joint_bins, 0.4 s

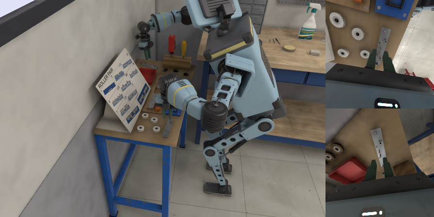R joints 136 29 -116 67 -63 84 -128, 612 -231 73, -15 7 -99, -34 -94 -1, 20. L joints 133 85 -100 134 -89 90 -42, 357 371 66, -1 0 -100, -100 1 1, 20. Torso joints 338. Base. Camera 160 1437 951, 16 -78 -61, -98 -21 1

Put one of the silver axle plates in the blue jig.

126 122 120 119 137 125 122 46 122 136 125 127 120 122 120 46 126 128 128 128
